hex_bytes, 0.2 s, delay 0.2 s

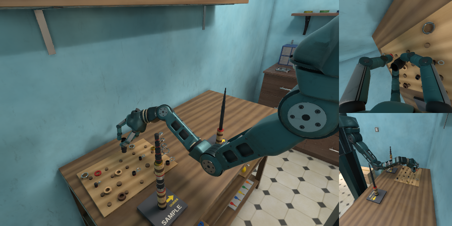R -227 508 664, -64 76 -9, 73 57 -36, 24, tips 0 -17 150, 19 11 152, -19 11 152. Base. Camera 625, -2 49 87, 100 3 0

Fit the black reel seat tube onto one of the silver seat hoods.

92A7C68317CB8358D4F0C800800800800800800800800800800800800
